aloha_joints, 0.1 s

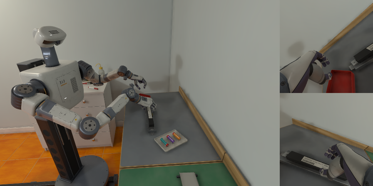R joints 57 -6 -70 79 24 -63 67, 551 248 104, 1 38 -93, 95 30 13, 46, tips 15 17 124, 21 77 125, 4 77 125, -12 78 122, -28 80 109. L joints -26 48 36 132 31 -71 30, 424 492 148, 23 17 -96, -90 -33 -28, 28, tips 15 -26 124, 24 -68 126, 6 -68 125, -10 -40 66, -21 -39 59. Torso joints 679. Camera 818 -658 693, -30 84 -44, 95 32 -5
[-0.459, 0.846, 0.633, 2.300, 0.544, -1.245, 0.530, 0.29, 0.015, -0.026, 0.124, 0.024, -0.068, 0.126, 0.006, -0.068, 0.125, -0.010, -0.040, 0.066, -0.021, -0.039, 0.059, 1.003, -0.111, -1.226, 1.370, 0.421, -1.104, 1.166, 0.48, 0.015, 0.017, 0.124, 0.021, 0.077, 0.125, 0.004, 0.077, 0.125, -0.012, 0.078, 0.122, -0.028, 0.080, 0.109, 0.679]

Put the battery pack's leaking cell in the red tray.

[-0.458, 0.847, 0.632, 2.302, 0.543, -1.246, 0.531, 0.29, 0.015, -0.026, 0.124, 0.024, -0.068, 0.126, 0.006, -0.068, 0.125, -0.010, -0.040, 0.066, -0.021, -0.039, 0.060, 1.099, -0.180, -1.381, 1.201, 0.537, -1.016, 1.173, 0.48, 0.015, 0.016, 0.124, 0.021, 0.078, 0.125, 0.004, 0.078, 0.125, -0.012, 0.078, 0.122, -0.028, 0.080, 0.109, 0.679]
